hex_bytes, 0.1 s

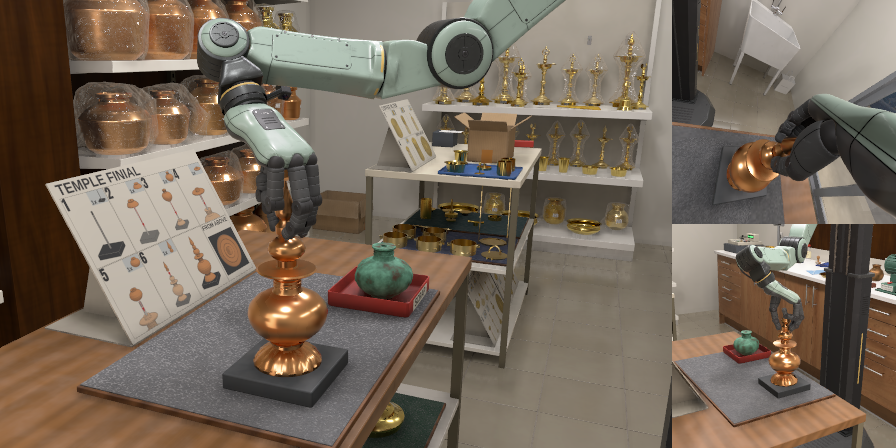R -68 229 854, 0 100 0, 64 0 -77, 25, tips 20 32 149, 31 76 150, 8 76 151, -13 48 79. Camera 476, 0 26 97, 100 -1 0

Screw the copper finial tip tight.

800800800800800800CF58008008008007DF80180082E7F6800800800
